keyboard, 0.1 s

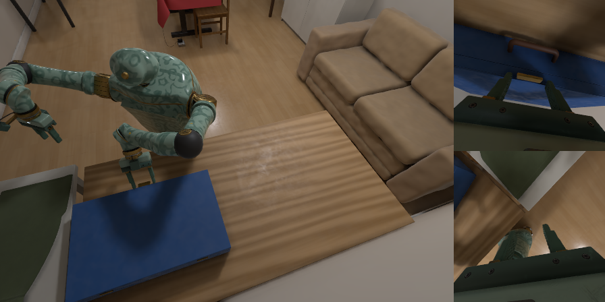R -688 694 498, -3 99 -10, -97 0 26, 54. L -315 795 351, 20 79 -59, 95 -1 32, 69. Base. Camera 1677, 3 84 54, 100 -4 0

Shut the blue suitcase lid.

L> a1 r6 w4
